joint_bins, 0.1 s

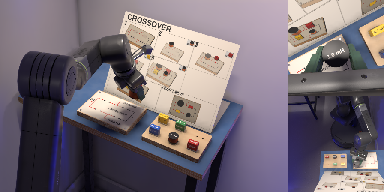R joints -58 39 66 -16 55 49, 496 498 105, 37 19 -91, 30 -95 -8, 45. Torso joints 334. Base. Camera 88 -515 935, 31 73 -61, 93 -36 5

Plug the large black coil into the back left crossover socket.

120 130 127 121 129 136 81 128 128 128 128
